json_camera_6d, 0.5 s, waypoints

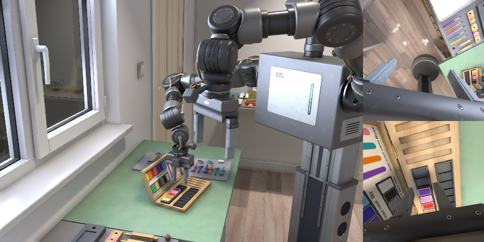R -7 254 1543, -2 96 29, 89 15 -43, 41. L 76 57 848, -2 96 29, -53 -26 81, 110. Base. Camera 756, 2 -96 -29
{"right": {"position": [-0.007, 0.254, 1.543], "rotation": [0.450, -0.246, 0.858, 0.893, 0.146, -0.426], "gripper": 0.041}, "left": {"position": [0.076, 0.057, 0.848], "rotation": [-0.848, 0.140, -0.512, -0.530, -0.255, 0.808], "gripper": 0.110}, "base": [0.000, 0.000, 0.000]}

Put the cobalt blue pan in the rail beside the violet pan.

{"right": {"position": [0.065, 0.208, 1.682], "rotation": [0.481, -0.241, 0.843, 0.877, 0.156, -0.455], "gripper": 0.041}, "left": {"position": [0.076, 0.056, 0.848], "rotation": [-0.848, 0.139, -0.512, -0.530, -0.255, 0.809], "gripper": 0.110}, "base": [0.000, 0.000, 0.000]}
